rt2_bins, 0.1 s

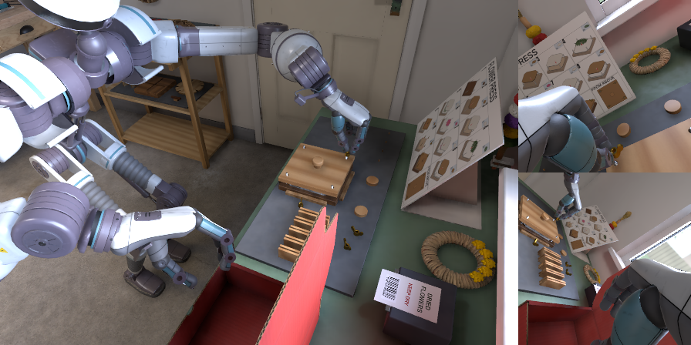R 740 -364 209, 47 0 -88, 57 76 31, 46, tips 22 25 153, 30 92 154, 6 91 154. L 845 188 104, 6 -1 -100, -99 -12 -6, 0, tips 21 -50 153, 25 -67 155, 9 -55 80. Base. Camera 1015 -611 740, -38 64 -67, 89 45 -7

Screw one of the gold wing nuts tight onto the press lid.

0 128 128 128 128 128 128 156 128 128 128 128 128 128 128 128 128 128 129 128 127 128 130 255 128 128 128 128 128 128 128 128 128 128 128 128
